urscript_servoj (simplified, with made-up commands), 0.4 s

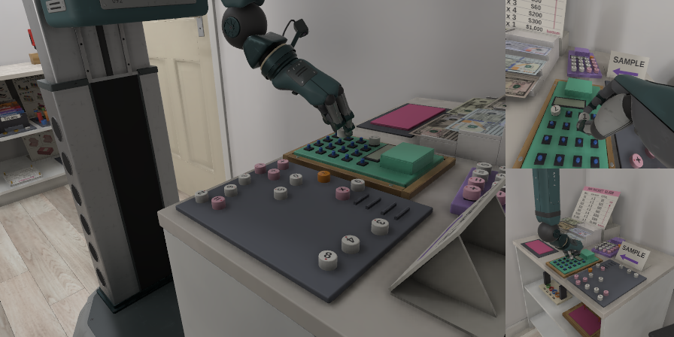R joints -15 57 125 -49 43, 523 159 841, 16 47 -87, 95 -31 1, 5, tips 15 32 124, 16 61 125, 7 44 64. Torso joints 731. Camera 880 -347 1041, -70 59 -40, 67 74 -7
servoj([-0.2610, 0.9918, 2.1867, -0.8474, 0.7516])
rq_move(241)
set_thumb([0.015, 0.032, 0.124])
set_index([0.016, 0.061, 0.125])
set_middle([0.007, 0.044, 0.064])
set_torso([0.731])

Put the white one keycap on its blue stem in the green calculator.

servoj([-0.3927, 1.0256, 2.1785, -0.8728, 0.7619])
rq_move(255)
set_thumb([0.016, 0.042, 0.121])
set_index([0.017, 0.052, 0.122])
set_middle([0.007, 0.044, 0.063])
